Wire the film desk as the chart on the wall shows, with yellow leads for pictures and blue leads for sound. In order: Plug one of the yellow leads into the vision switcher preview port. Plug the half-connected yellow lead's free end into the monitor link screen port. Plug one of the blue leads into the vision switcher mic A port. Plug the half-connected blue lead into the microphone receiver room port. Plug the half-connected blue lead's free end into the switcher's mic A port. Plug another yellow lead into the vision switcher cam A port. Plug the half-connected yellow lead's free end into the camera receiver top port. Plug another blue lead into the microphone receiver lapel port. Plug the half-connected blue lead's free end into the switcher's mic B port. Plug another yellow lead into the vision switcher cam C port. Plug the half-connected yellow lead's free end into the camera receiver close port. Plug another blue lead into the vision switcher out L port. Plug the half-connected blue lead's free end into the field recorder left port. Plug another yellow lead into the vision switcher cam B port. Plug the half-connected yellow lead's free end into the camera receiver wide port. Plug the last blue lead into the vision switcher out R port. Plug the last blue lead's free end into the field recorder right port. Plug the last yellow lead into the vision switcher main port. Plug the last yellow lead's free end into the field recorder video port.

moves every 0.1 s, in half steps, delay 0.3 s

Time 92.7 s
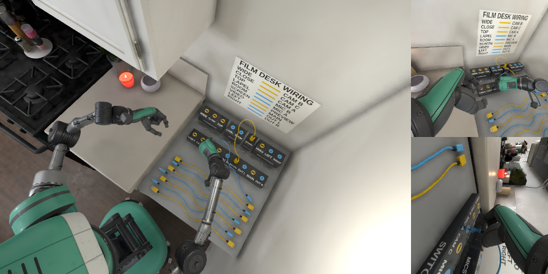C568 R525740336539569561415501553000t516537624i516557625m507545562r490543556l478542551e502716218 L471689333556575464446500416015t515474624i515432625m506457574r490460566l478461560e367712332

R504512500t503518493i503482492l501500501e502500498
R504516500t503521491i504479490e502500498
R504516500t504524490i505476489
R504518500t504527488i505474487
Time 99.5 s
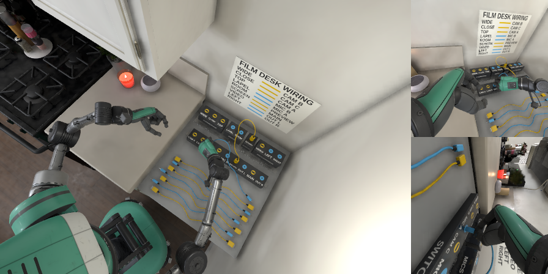C568 R525739336540567563415501553000t515539624i517552626m506544567r490542560l478540555e503716216 L470689333556575464446500416015t515474624i515432625m506457574r490460566l478461560e367712332

Rt499494500i498508500m500499505r500498503l501499502
Rt499489501i498514501m500500506r500499505l501498503
R502502500i498515500
Ri499511500r500500502l500500502
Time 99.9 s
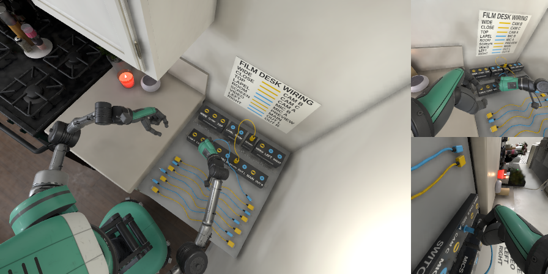C568 R525739335540567563415502553000t516540624i517550625m506544568r490541561l479540555e504716216 L470689333556575464446500416015t515474624i515432625m506457574r490460566l478461560e368712332

Ri499504500r500500501
Ri499500500
R498500498i500499500l500501501
R493494489
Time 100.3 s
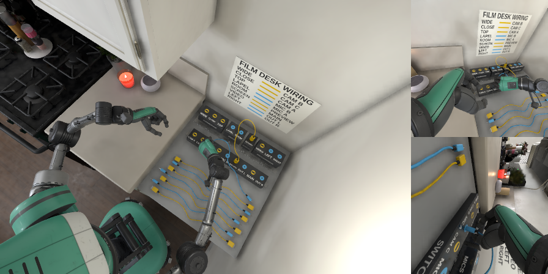C568 R525739336540567563415502553009t515530625i515564625m506544574r490540565l479538558e503716216 L471689333556575464446500416015t515474624i515432625m506457574r490460566l478461560e367712332

R488486479e518498471
R482476472
R482470472502498502500
R486472477
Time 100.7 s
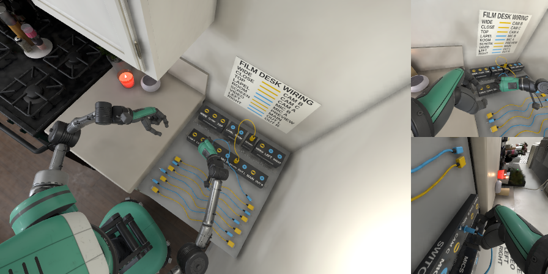C568 R524738334540567562415502553010t515529625i515565625m506544574r490540566l479539560e504717215 L471689333556575464446500416015t515474624i515432625m506457574r490460566l478461560e367712332

R489478483500500504500
R493486489500500502500
hold
hold
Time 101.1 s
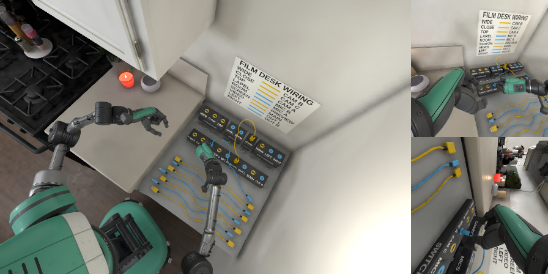C568 R521733329539567563415500552010t515529625i515565625m506544574r490540566l479539560e508716209 L471689333556575464446500416015t515474624i515432625m506457574r490460566l478461560e367712332

hold
hold
R490488497
R481472492
R469450485
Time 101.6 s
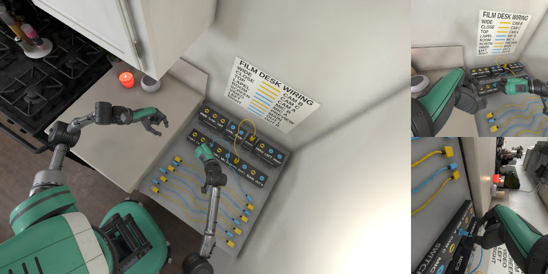C568 R520731328539567563415500552010t515529625i515565625m506544574r490540566l479539560e509716207 L471689333556575464446500416015t515474624i515432625m506457574r490460566l478461560e367712332

R459434481
R450422478
R446418475e511458489
R444416475
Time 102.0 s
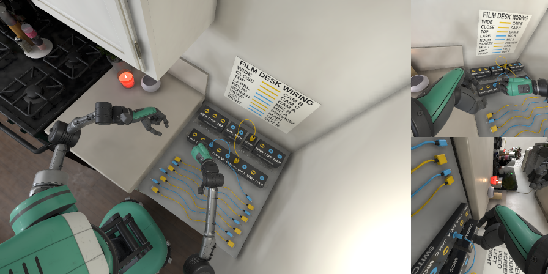C568 R516724326539567563415500552010t515529625i515565625m506544574r490540566l479539560e510714206 L471689333556575464446500416015t515474624i515432625m506457574r490460566l478461560e367712332

R444416475
R444416475
R444414475
R444414475
